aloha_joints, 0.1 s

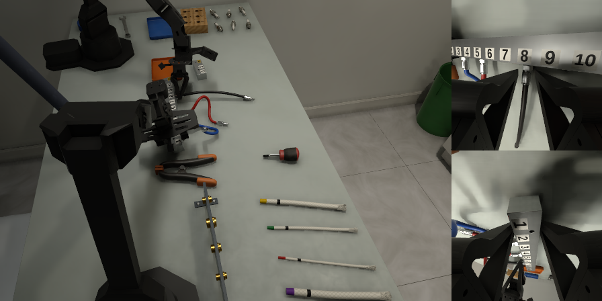R joints 73 16 115 -13 24 -1, 212 -41 22, 22 38 -90, -98 12 -18, 30. L joints 47 12 119 37 41 10, 265 128 27, -15 -43 -89, 15 88 -45, 23. Camera 151 -651 672, 20 62 -76, 95 -32 0
[0.829, 0.218, 2.080, 0.646, 0.717, 0.170, 0.35, 1.273, 0.279, 2.000, -0.230, 0.427, -0.022, 0.45]

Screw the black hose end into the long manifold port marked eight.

[0.939, 0.263, 1.924, 0.256, 0.882, 0.651, 0.35, 1.273, 0.279, 2.000, -0.230, 0.427, -0.022, 0.39]
